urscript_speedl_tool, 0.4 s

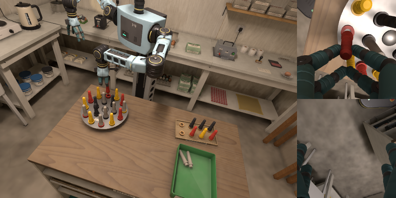R -459 562 1155, 0 100 0, 76 0 -65, 112, tips 19 -66 131, 19 66 131, -19 66 131, -19 -66 131. L -194 678 792, 1 100 0, 14 0 -99, 10, tips 19 12 129, 19 -13 130, -19 -5 127, -19 5 127. Base. Camera 829, 9 70 71, 99 -13 0

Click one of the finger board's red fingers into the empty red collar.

speedl(in_tool([0.001, 0.001, 0.000, 0.00, 0.00, 0.00]), a=5) # right
rq_move(0) # right
set_thumb([0.000, 0.000, 0.000]) # right
set_index([0.000, 0.000, 0.000]) # right
set_middle([0.000, 0.000, 0.000]) # right
set_ring([0.000, 0.000, 0.000]) # right
speedl(in_tool([-0.001, 0.001, 0.001, 0.00, 0.00, 0.00]), a=5) # left
rq_move(255) # left
set_thumb([0.000, 0.000, 0.000]) # left
set_index([0.000, 0.000, 0.000]) # left
set_middle([0.000, 0.000, 0.000]) # left
set_ring([0.000, 0.000, 0.000]) # left
set_base([0.000, 0.000, 0.000])
